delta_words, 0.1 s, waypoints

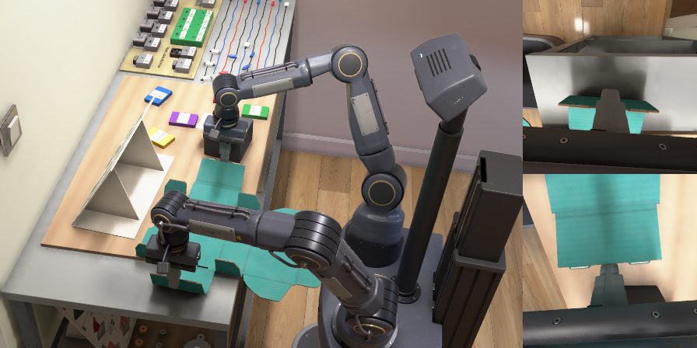R -31 1257 1470, 0 100 1, -98 0 21, 0. L -128 1250 1023, -1 100 -1, -98 0 21, 0. Base. Camera 1330, 4 67 75, 100 -6 0

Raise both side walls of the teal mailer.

R left 3 up 10 near 16 tipaway 0 L right 4 up 11 away 15 tipaway 0 B500500500
